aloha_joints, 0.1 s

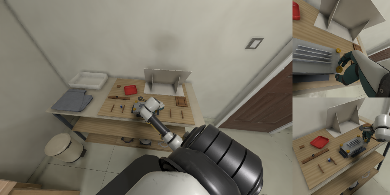R joints -2 19 108 -16 -93 71, 376 -414 80, 1 1 -100, 32 -95 0, 31, tips 15 23 124, 24 70 125, 6 69 125, -9 40 66, -21 39 60. Torso joints 414. Base. Head -39 45. Camera 56 -55 719, 54 -44 -72, -63 -78 0
[-0.034, 0.331, 1.881, -0.284, -1.628, 1.247, 0.33, 0.015, 0.023, 0.124, 0.024, 0.070, 0.125, 0.006, 0.069, 0.125, -0.009, 0.040, 0.066, -0.021, 0.039, 0.060, 0.414, 0.000, 0.000, 0.000, -0.681, 0.792]

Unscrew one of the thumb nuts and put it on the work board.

[0.132, 0.237, 1.702, -0.429, -1.868, 1.546, 0.33, 0.015, 0.023, 0.124, 0.024, 0.071, 0.125, 0.006, 0.069, 0.124, -0.010, 0.040, 0.065, -0.021, 0.039, 0.060, 0.414, 0.000, 0.000, 0.000, -0.680, 0.792]
